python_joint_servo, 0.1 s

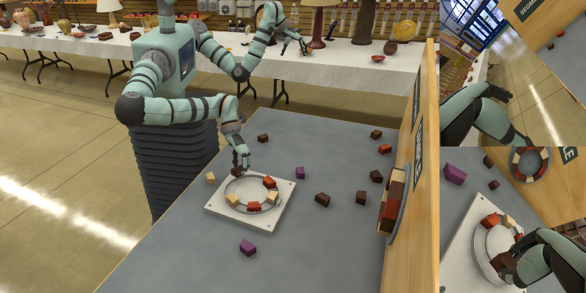R joints 31 90 -40 126 80 -108 127, 387 -441 77, -14 -15 -98, 71 -71 0, 20, tips 13 24 104, 17 56 105, 3 56 105. L joints 65 -15 32 112 43 -163 48, 519 209 238, 0 0 -100, -100 0 0, 81, tips 13 10 103, 18 -89 104, 3 -90 105. Torso joints 284. Base. Camera 551 -1176 676, -24 79 -56, 97 24 -8
right.servo_j([0.543, 1.576, -0.706, 2.207, 1.394, -1.892, 2.210])
right.gripper.move(0.020)
right.move_thumb(0.013, 0.024, 0.104)
right.move_index(0.017, 0.056, 0.105)
right.move_middle(0.003, 0.056, 0.105)
left.servo_j([1.127, -0.258, 0.565, 1.955, 0.757, -2.842, 0.839])
left.gripper.move(0.081)
left.move_thumb(0.013, 0.010, 0.103)
left.move_index(0.018, -0.089, 0.104)
left.move_middle(0.003, -0.090, 0.105)
torso.move(0.284)
base.move(0.000, 0.000, 0.000)

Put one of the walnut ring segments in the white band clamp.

right.servo_j([0.517, 1.543, -0.723, 2.189, 1.331, -1.865, 2.200])
right.gripper.move(0.005)
right.move_thumb(0.015, 0.043, 0.098)
right.move_index(0.017, 0.042, 0.101)
right.move_middle(0.003, 0.050, 0.103)
left.servo_j([1.127, -0.257, 0.564, 1.954, 0.757, -2.841, 0.839])
